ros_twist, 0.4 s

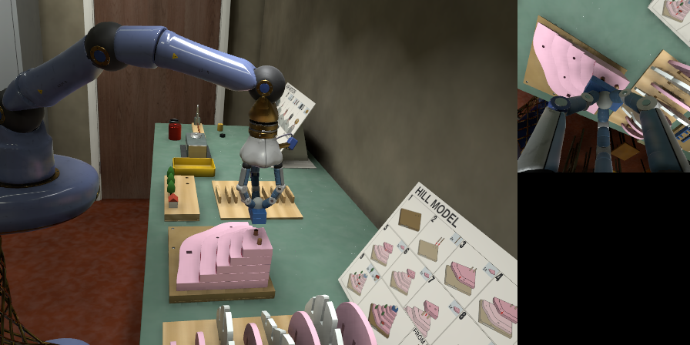R 600 -278 209, 2 0 -100, 0 -100 0, 18, tips 0 -16 146, 15 9 146, -15 8 146. Base. Camera 389 -1132 617, 22 90 -36, 98 -20 9

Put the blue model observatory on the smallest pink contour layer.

twist: {linear: {x: 0.005, y: -0.031, z: -0.058}, angular: {x: 0.01, y: 0.04, z: 0.00}}
gripper: {position: 0.003}
thumb: {thumb_x: 0.000, thumb_y: 0.000, thumb_z: 0.000}
index: {index_x: 0.001, index_y: -0.003, index_z: 0.000}
middle: {middle_x: 0.002, middle_y: 0.001, middle_z: -0.002}
cmd_vel: {linear: {x: 0.000, y: 0.000}, angular: {z: 0.000}}
